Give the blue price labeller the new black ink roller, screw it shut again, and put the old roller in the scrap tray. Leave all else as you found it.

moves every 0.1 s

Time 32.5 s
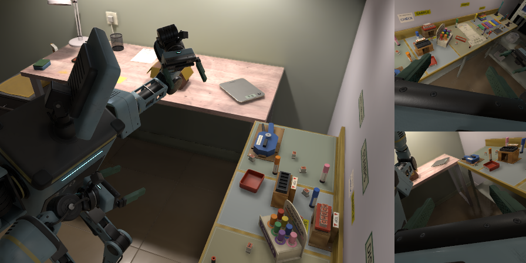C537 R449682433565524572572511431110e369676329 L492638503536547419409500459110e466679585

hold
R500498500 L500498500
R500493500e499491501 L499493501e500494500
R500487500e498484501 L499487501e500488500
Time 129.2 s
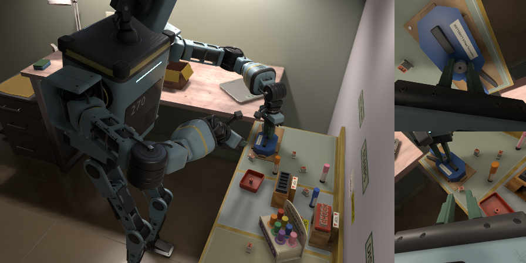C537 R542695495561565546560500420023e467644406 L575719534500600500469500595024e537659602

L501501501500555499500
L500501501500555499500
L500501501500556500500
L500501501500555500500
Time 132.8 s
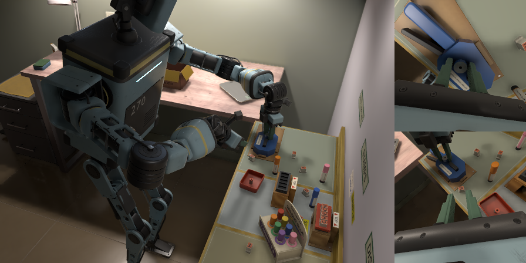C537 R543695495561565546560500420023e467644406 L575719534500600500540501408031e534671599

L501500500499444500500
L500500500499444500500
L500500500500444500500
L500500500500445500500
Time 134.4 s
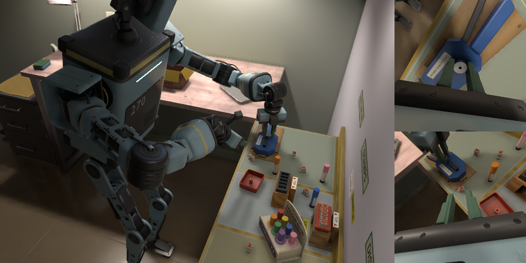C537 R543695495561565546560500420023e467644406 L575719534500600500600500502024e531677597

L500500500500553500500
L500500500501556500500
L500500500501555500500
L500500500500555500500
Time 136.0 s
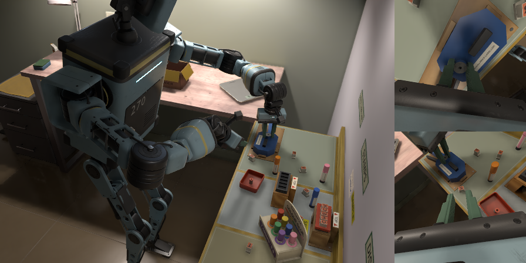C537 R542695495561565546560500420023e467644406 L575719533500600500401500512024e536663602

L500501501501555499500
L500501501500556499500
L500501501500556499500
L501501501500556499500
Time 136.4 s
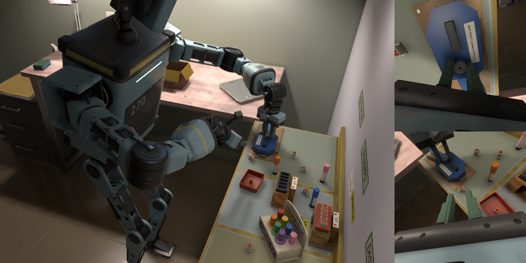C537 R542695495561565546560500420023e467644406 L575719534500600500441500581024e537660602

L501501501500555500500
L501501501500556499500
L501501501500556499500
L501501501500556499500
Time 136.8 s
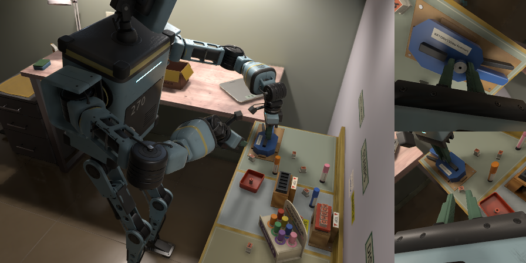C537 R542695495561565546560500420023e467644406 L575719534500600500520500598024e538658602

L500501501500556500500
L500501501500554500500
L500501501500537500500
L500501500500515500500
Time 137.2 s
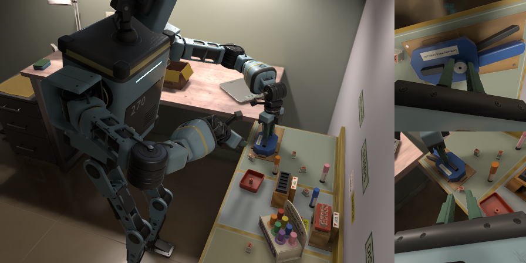C537 R543695495561565546560500420023e467644406 L575719534500600500574501567024e538657602

hold
hold
L500501500500500500510
L500501500500500500507
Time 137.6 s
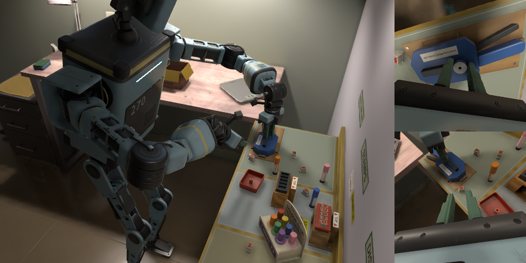C537 R543695495561565546560500420023e467644406 L575719534499600500575501566031e538657602

hold
hold
L500500500500492500500
L500500500500472500500
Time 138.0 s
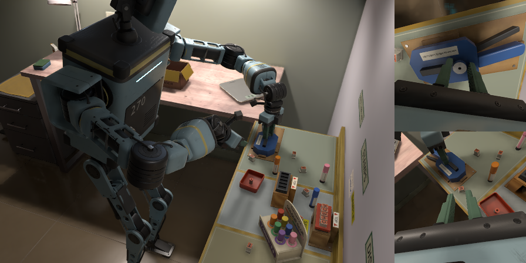C537 R543694495561565546560500420023e467644406 L575719534500600500568501573031e538657602

L500500500500455500500
L500500499500448500500
L500500500500447500500
L500500500500447500500
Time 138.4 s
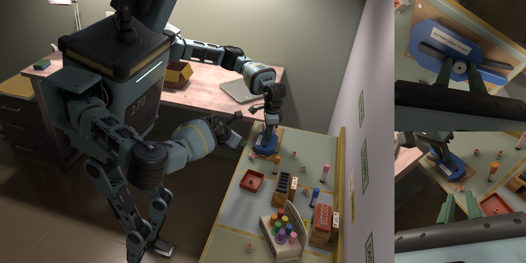C537 R543695495561565546560500420023e467644406 L575719534500600500499500600031e538659602

L500499500500447500500
L500500500500448500500
L501500500500448500500
L500500500499447500500
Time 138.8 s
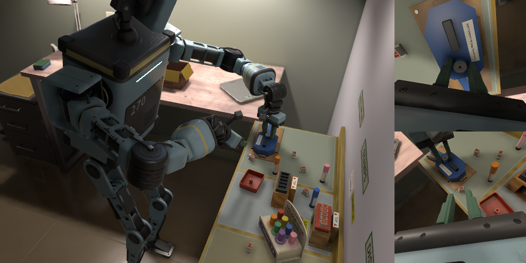C537 R543695495561565546560500420023e467644406 L575719534500600500429500571031e537661602

L500500500499447500500
L500500501500447500500
L501500500500448500500
L500501500500447500500
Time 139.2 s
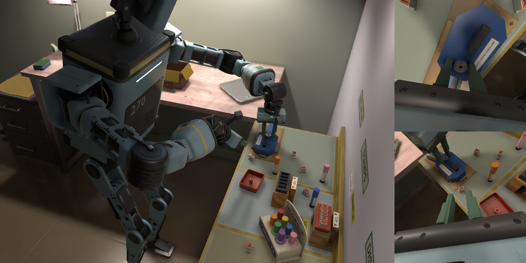C537 R543695495561565546560500420023e467644406 L575719534500600500400500500031e536663602

L500500500500455500500
L500500500500476500500
L500500500500493500500
hold
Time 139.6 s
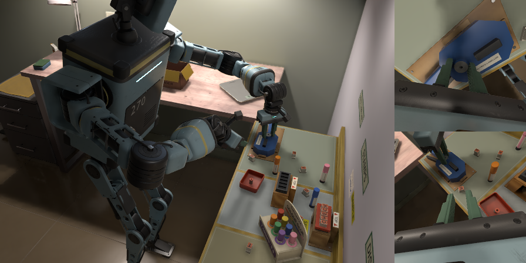C537 R543695495561565546560500420023e467644406 L575719534500600500405500469031e536664601

L499500500500500500483
hold
hold
hold
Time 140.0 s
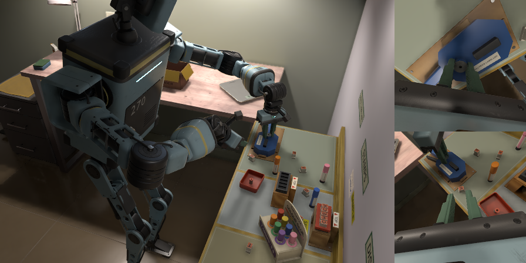C537 R543695495561565546560500420023e467644406 L575719534500600500405500469024e536664601

L500500500500508500500
L500500500500527500500
L500500500500544500500
L500500500500551500500
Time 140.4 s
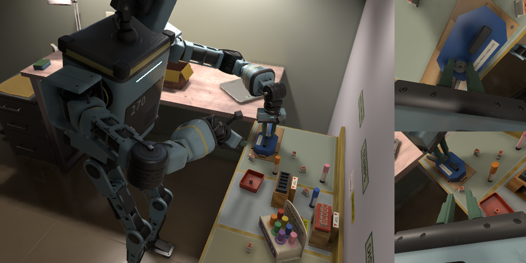C537 R543695495561565546560500420023e467644406 L575719534500600500401500514023e536663602

L500500500500551500500
L500500500500551500500
L500500500500551500500
L500500500500551500500
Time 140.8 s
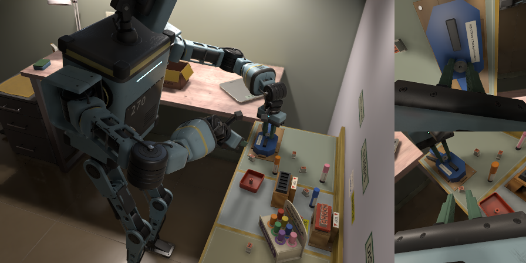C537 R543695495561565546560500420023e467644406 L575719534500600500437500578023e537661602

L500500500500551499500
L499500500500552499500
L499501500501548500500
L499501501501539500500
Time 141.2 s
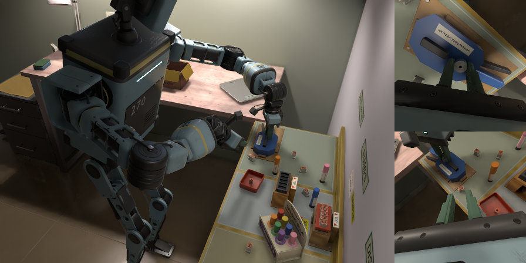C537 R543695495561565546560500420023e467644406 L575719534500600499504501600023e537659602

L499501501501532500500
L499501501500529500500
L499501501500528500500
L499501501501528500500
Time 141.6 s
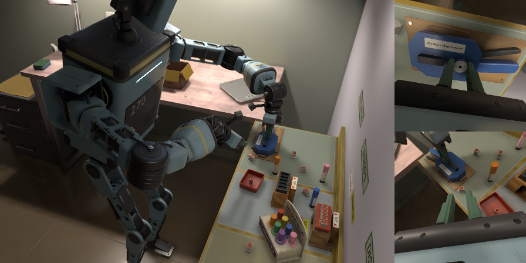C537 R543695495561565546560500420023e467644406 L575719534500600499540501592023e538658602

L499501501501528500500
L499501502500529500500
L499501502500525500500
L500501502501514500500
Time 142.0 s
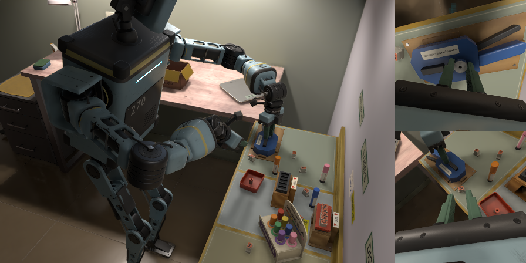C537 R543695495561565546560500420023e467644406 L575719533500600499573501568024e538657602

hold
hold
L500500500500500500500
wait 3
L500500501500500500510
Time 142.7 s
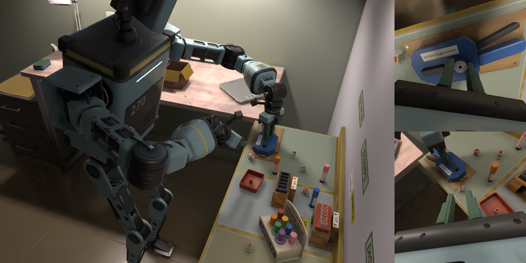C537 R543695495561565546560500420023e467644406 L575719533500600500574501567024e538657602

L500500501500500500509
hold
hold
L500500499
L500497500
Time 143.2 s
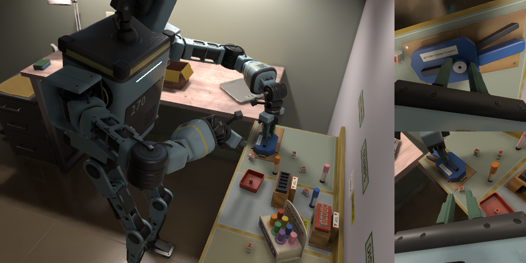C537 R543695495561565546560500420023e467644406 L575719534500600500574501567033e538657602

L499491501500500500527
L499484502
L500479501
L499473498
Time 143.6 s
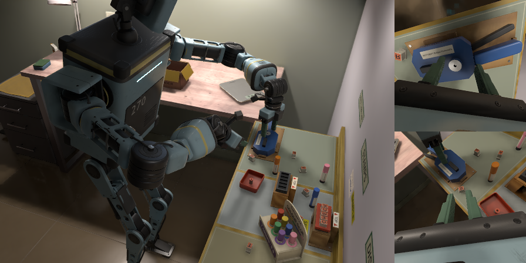C537 R543695495561565546560500420023e467644406 L575715535500600500574500567059e538655603

L499469499
L500473500
L501479501
L500488500
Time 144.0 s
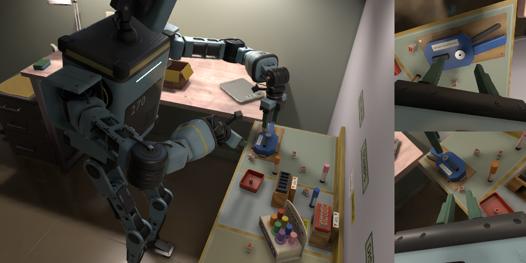C537 R543695495561565546560500420023e467644406 L575702534500600500574500567060e539650604

L500494500
hold
L500500500
hold
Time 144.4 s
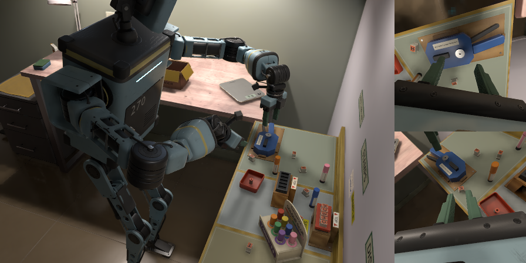C537 R543695495561565546560500420023e467644406 L575700534500600500574501567060e539649604

hold
hold
hold
hold
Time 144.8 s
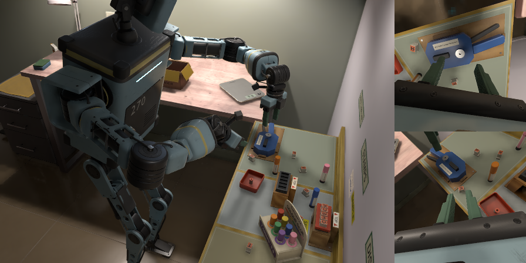C537 R543695495561565546560500420023e467644406 L575700534500600500574501567060e539649604

hold
hold
hold
hold
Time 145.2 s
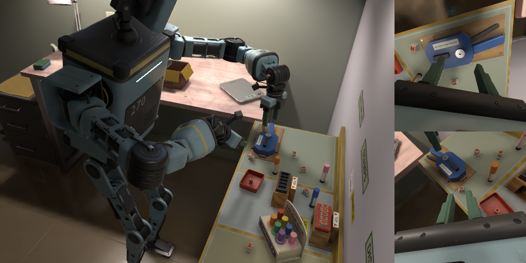C537 R543695495561565546560500420023e467644406 L575700534500600500574501567060e539649604

done
